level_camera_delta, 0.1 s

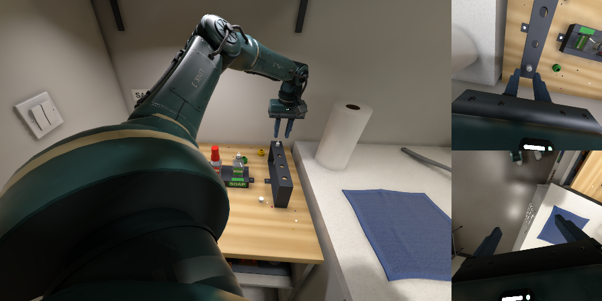R 378 178 4, 0 100 0, -50 0 87, 110. L 197 380 588, 0 100 1, -100 0 7, 27. Base. Head 60 38. Camera 1417, 0 61 79, 100 0 0

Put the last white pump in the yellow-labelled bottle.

R500500500 L498503500500500500500 B500500500
